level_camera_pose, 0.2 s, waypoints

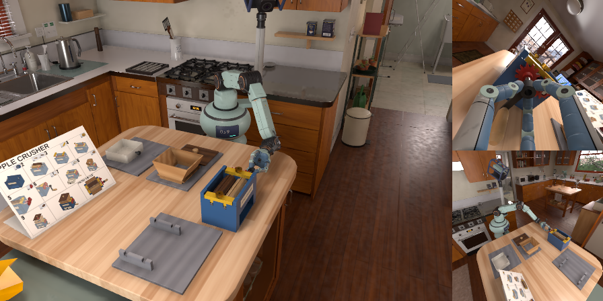R 106 827 1267, -42 -2 -91, -88 -24 42, 19, tips 0 -16 146, 16 9 146, -16 10 146. Base. Camera 1845, -1 50 87, 100 1 0
R526707567458498409412476542019t500500500i500500500m500500500 B500500500

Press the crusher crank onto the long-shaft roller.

R526707566458498409412476542005t500515493i481489489m518490489
